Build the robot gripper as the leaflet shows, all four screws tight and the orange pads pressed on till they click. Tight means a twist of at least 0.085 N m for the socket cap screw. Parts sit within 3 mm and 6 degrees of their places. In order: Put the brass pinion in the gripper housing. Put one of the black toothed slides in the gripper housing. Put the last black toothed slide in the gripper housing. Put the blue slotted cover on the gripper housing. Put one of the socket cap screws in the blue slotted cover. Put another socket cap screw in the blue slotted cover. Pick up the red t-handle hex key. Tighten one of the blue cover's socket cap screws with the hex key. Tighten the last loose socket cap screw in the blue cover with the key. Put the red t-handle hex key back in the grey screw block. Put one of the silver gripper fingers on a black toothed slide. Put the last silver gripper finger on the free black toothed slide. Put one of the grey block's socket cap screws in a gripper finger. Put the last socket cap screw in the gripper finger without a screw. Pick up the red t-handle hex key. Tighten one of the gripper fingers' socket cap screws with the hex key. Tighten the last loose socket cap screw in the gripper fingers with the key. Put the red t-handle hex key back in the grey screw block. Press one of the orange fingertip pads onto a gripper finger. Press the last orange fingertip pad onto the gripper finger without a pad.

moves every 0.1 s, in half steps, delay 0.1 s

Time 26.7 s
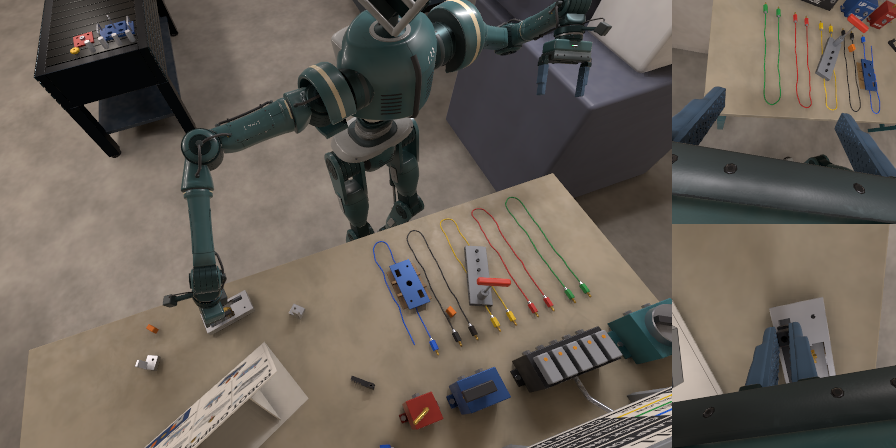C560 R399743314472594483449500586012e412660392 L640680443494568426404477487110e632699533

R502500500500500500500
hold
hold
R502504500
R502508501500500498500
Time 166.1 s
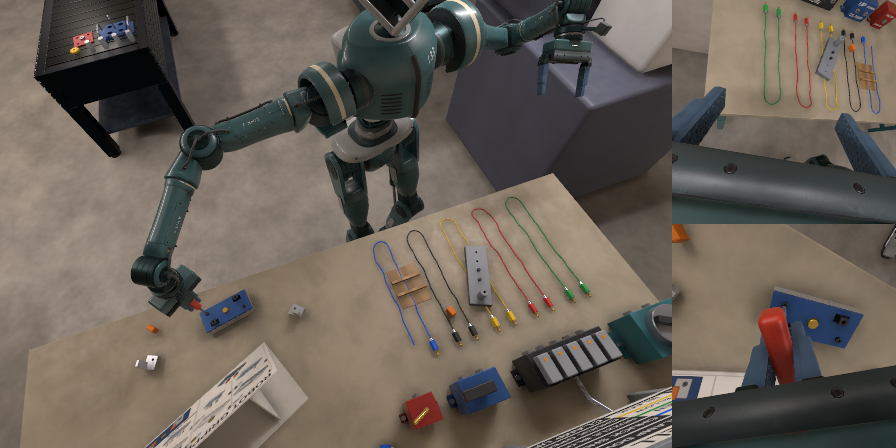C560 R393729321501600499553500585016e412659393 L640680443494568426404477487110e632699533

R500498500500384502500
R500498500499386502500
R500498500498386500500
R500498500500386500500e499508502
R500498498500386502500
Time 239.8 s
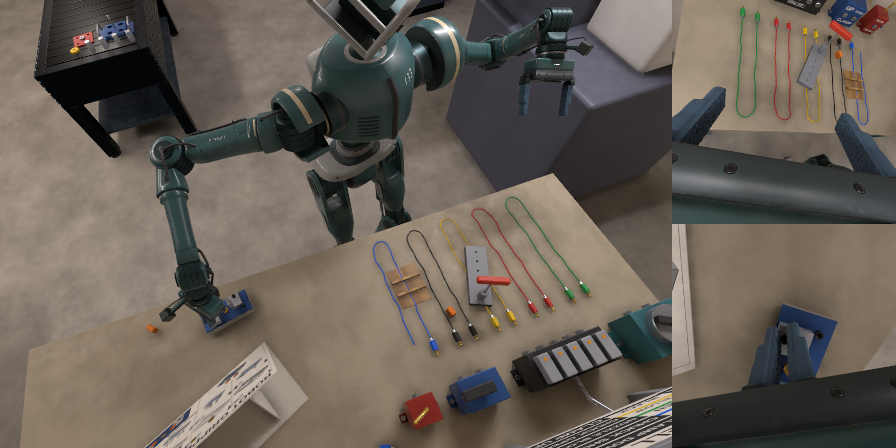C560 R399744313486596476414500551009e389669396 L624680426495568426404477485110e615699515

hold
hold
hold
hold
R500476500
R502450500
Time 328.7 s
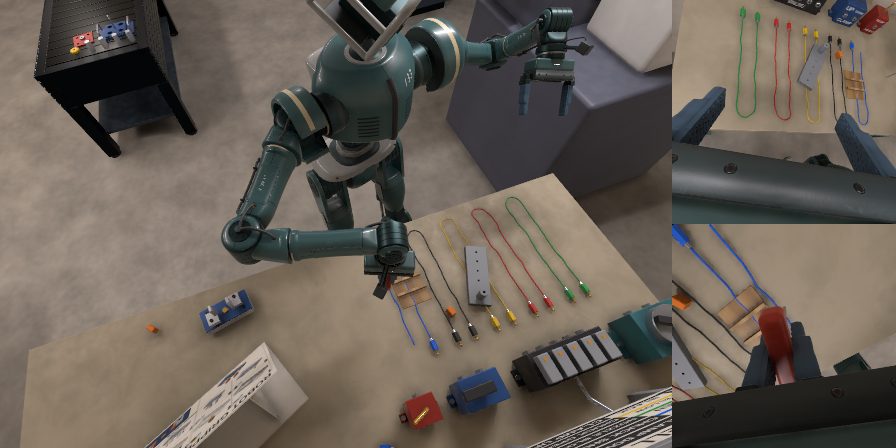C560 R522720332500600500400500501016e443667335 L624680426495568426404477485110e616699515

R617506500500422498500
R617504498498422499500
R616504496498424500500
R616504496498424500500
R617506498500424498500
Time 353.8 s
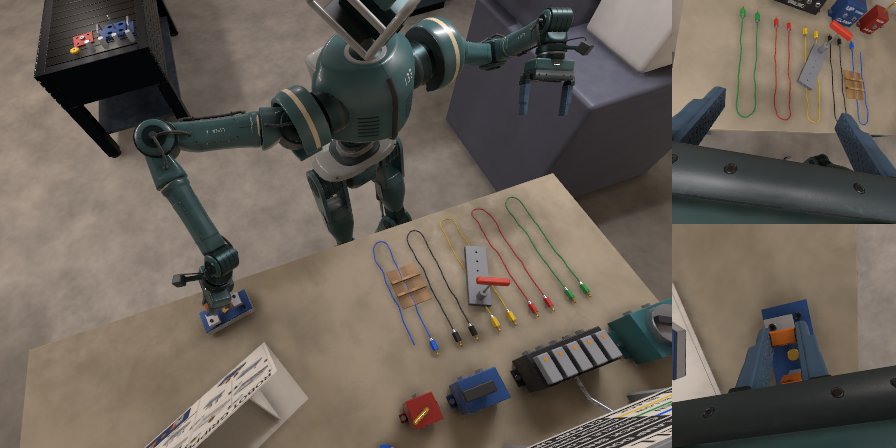C560 R400736320457587476452500587023e392648389 L624680426495568426404477485110e615699515

R500510500
R500510500
R500510500
R500510500
R500510500
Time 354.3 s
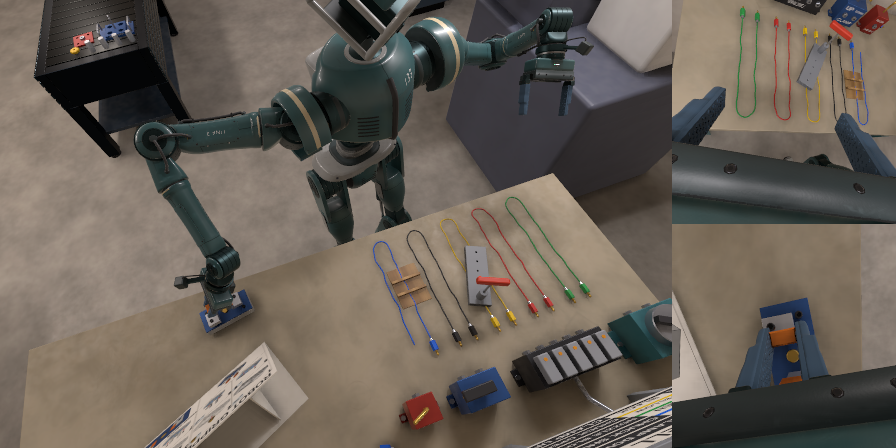C560 R400739320457587475451500587023e392648387 L624680426495568426404477485110e615699515

hold
hold
R500502498500500500500
hold
hold
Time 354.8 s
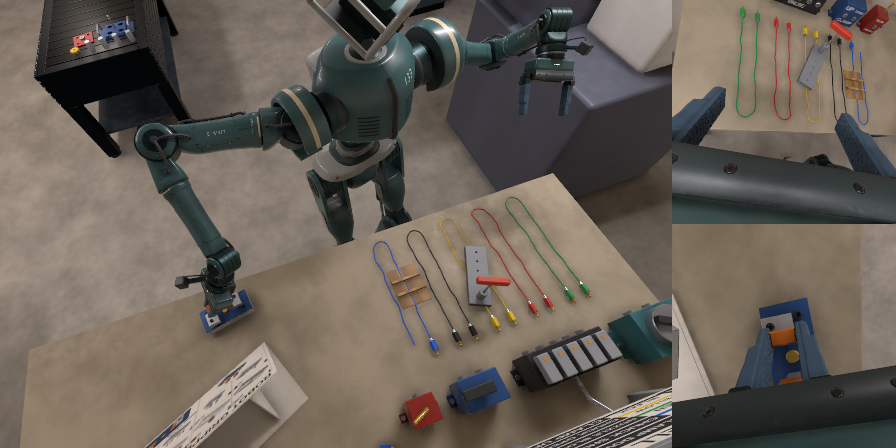C560 R400739320457587475451500587023e392648387 L624680426495568426404477485110e615699515

hold
hold
R500500500
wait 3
R500500500500500500515
R500500500500500500513
hold
hold
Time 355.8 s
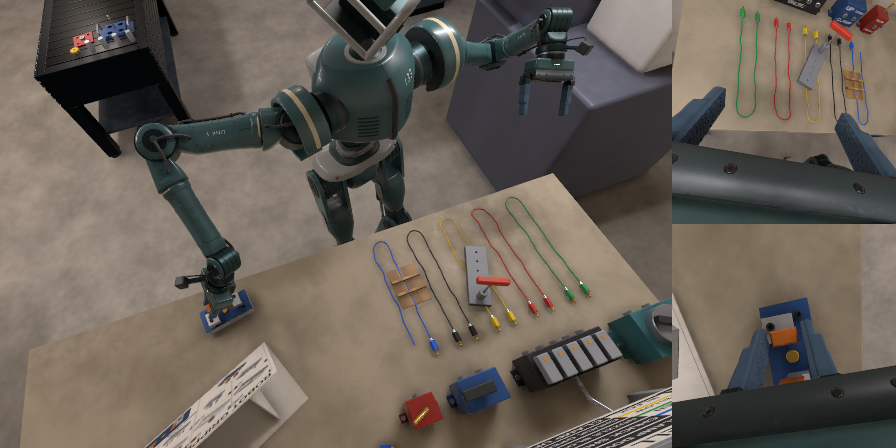C560 R400739320457587475451500587036e392648387 L624680426495568426404477485110e615699515

hold
hold
R500482500
R500464498
R500448500
R502440500
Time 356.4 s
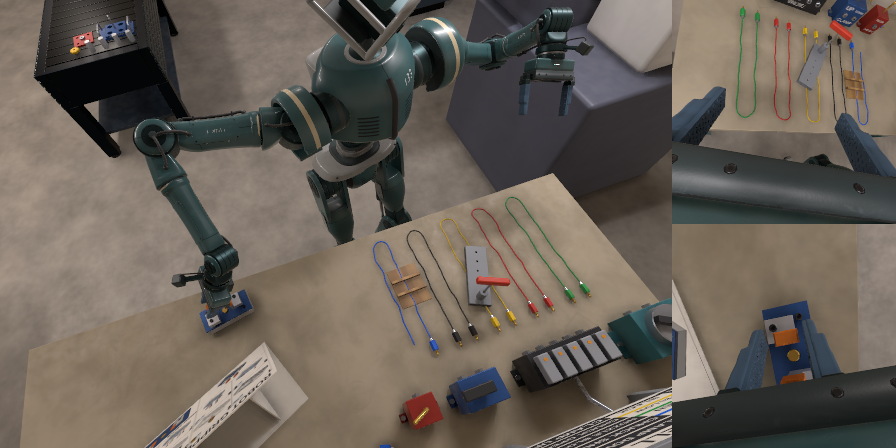C560 R400734320457587475451500587036e392647389 L624680426495568426404477485110e615699515

R500420500
R500402500
R500392500e497486538
R500394500
R498414500
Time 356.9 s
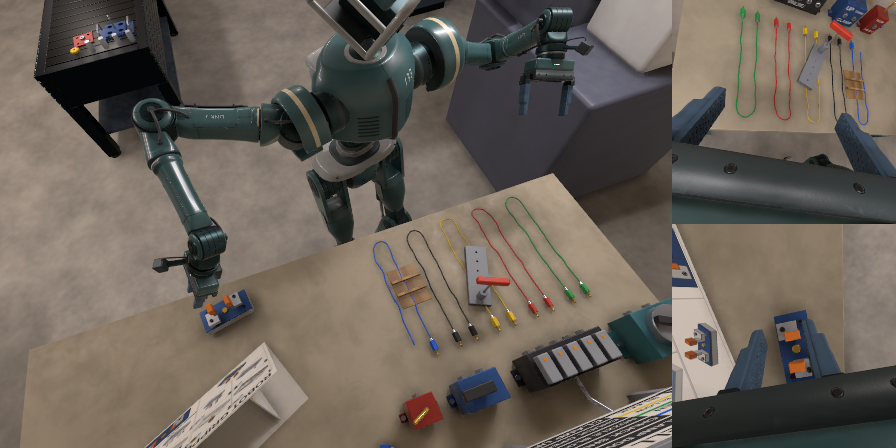C560 R400711320457586475450501587036e391642398 L624680426495568426404477485110e615699515

R498440500
R500472498
R500490498
hold
hold
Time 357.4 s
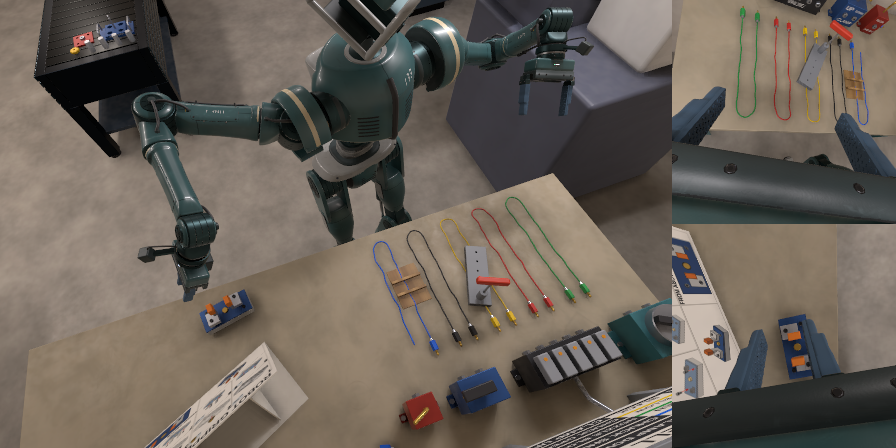C560 R400700320457587475451500587036e391641401 L624680426495568426404477485110e615699515

hold
hold
hold
hold
hold
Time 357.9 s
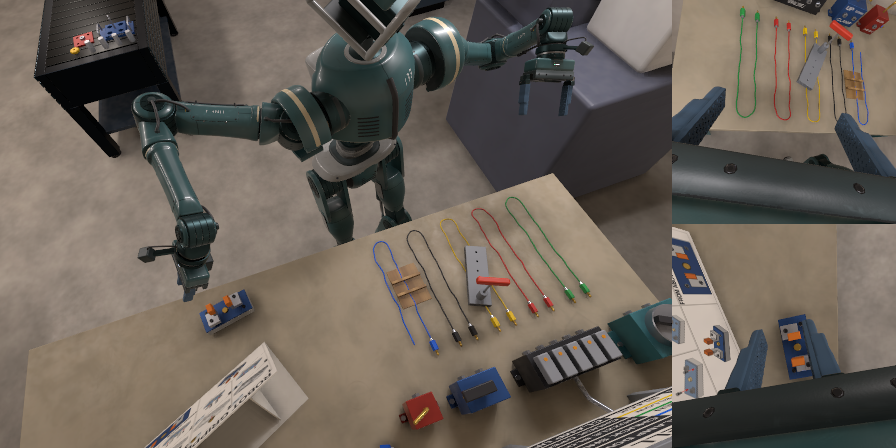C560 R400700320456586475451500587036e391641401 L624680426495568426404477485110e615699515

hold
hold
hold
hold
hold
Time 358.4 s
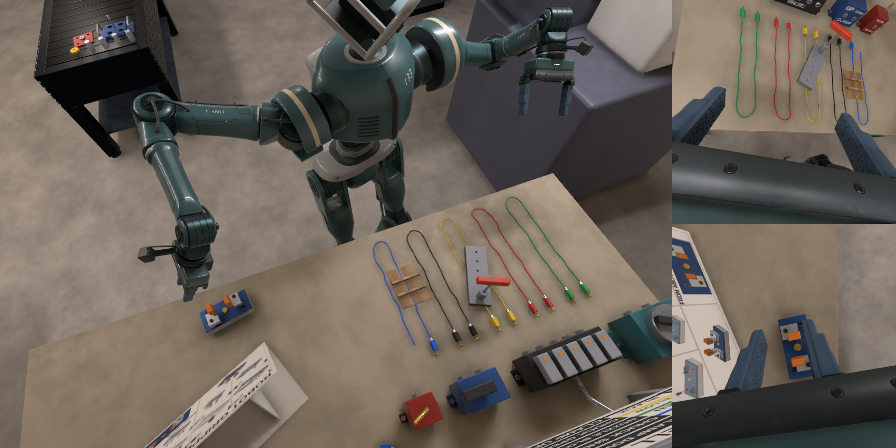C560 R400700320456586475451500587036e391641401 L624680426495568426404477485110e615699515

done
